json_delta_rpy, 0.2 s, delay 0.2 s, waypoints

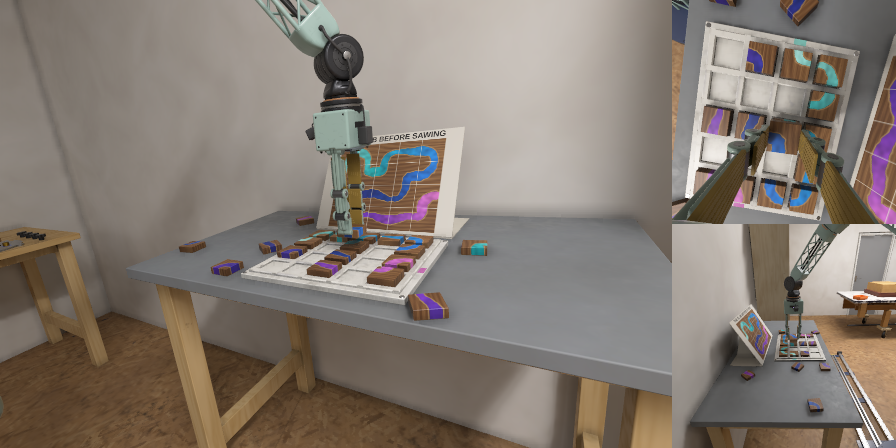R 686 -532 908, 0 2 -100, 100 5 0, 50. Base. Camera 20 -909 1102, 82 51 -25, 50 -86 -11

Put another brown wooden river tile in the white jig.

{"arm": {"position": {"x": -2.3, "y": -65.2, "z": -15.0}, "rotation": {"roll": -1.1, "pitch": -0.2, "yaw": -2.1}, "grip": 0.23}, "base": {"forward": 0.0, "left": 0.5, "turn_left": 0.0}}
